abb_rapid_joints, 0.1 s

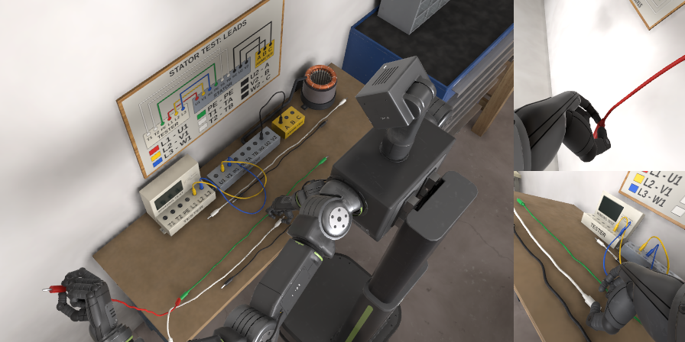R joints 0 9 -64 106 -15 -63 55, 285 116 872, -8 23 -97, 95 32 0, 10, tips 14 23 90, 15 55 92, 5 36 62, -8 33 55, -18 33 50. L joints -47 73 116 63 -48 66 63, 254 732 1553, 87 48 12, -36 79 -50, 2, tips 15 -29 90, 15 -48 92, 5 -38 52, -8 -36 47, -18 -35 42. Torso joints 877. Base. Camera -180 704 2383, 37 -38 -85, -72 -70 1
T_ROB_R: MoveAbsJ [0.5,9.5,-64.3,105.7,-15.4,-62.8,55.0], vmax, fine, tool0;
T_ROB_R: g_MoveTo 10.4;
T_ROB_R: Set_thumb [14.4,22.9,90.2];
T_ROB_R: Set_index [14.8,55.4,91.7];
T_ROB_R: Set_middle [5.4,36.4,62.5];
T_ROB_R: Set_ring [-8.4,33.5,55.3];
T_ROB_R: Set_little [-18.2,32.9,50.0];
T_ROB_L: MoveAbsJ [-47.1,73.3,116.5,63.0,-48.5,66.4,62.7], vmax, fine, tool0;
T_ROB_L: g_MoveTo 1.9;
T_ROB_L: Set_thumb [15.0,-28.5,90.1];
T_ROB_L: Set_index [15.4,-48.5,91.9];
T_ROB_L: Set_middle [5.3,-37.6,52.3];
T_ROB_L: Set_ring [-8.5,-36.1,46.5];
T_ROB_L: Set_little [-18.3,-35.0,42.4];
Set_torso [877.5];
Set_base [0.0,0.0,0.0];

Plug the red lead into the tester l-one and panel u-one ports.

T_ROB_R: MoveAbsJ [0.4,9.5,-64.3,104.3,-15.6,-61.4,55.4], vmax, fine, tool0;
T_ROB_R: g_MoveTo 10.1;
T_ROB_R: Set_thumb [14.4,22.7,90.2];
T_ROB_R: Set_index [14.8,55.3,90.9];
T_ROB_R: Set_middle [5.6,36.4,62.2];
T_ROB_R: Set_ring [-8.4,33.5,55.2];
T_ROB_R: Set_little [-17.8,33.4,49.7];
T_ROB_L: g_MoveTo 0.0;
T_ROB_L: Set_thumb [16.8,-41.6,83.0];
T_ROB_L: Set_index [17.6,-37.3,84.9];
T_ROB_L: Set_middle [5.3,-37.6,52.2];
T_ROB_L: Set_ring [-8.6,-35.9,46.7];
T_ROB_L: Set_little [-18.0,-35.0,42.5];
Set_base [-0.1,0.1,0.0];
